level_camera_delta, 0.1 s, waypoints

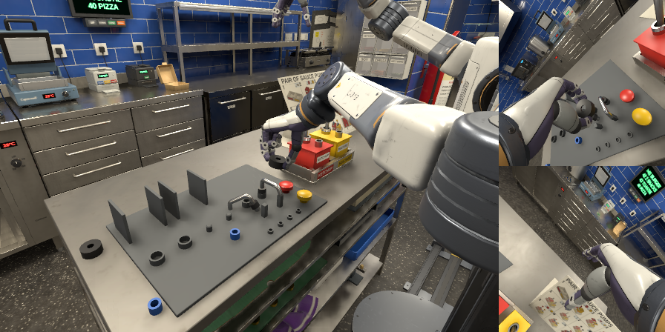R 136 -24 986, 0 100 0, -86 0 51, 96, tips 15 -12 123, 21 106 124, 4 106 125, -13 107 122, -28 104 102. L 68 271 573, -17 99 3, 69 13 -71, 34, tips 15 -22 124, 24 -71 125, 6 -70 125, -10 -43 56, -22 -42 51. Base. Camera 421, 0 45 89, 100 0 0

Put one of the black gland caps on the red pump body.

R500500501500500500500 L550470600504439490486t502481496i499511498m500508498r500501500l501501500 B500500500
